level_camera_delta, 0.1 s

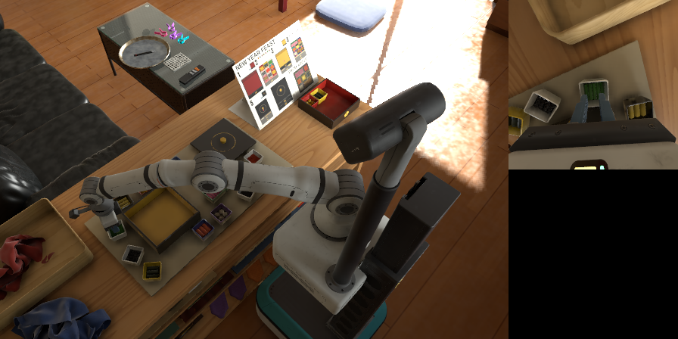R -483 1239 659, -1 100 0, -47 -1 88, 20. Base. Camera 1308, 0 81 59, 100 0 0

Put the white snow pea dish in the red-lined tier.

R500505503
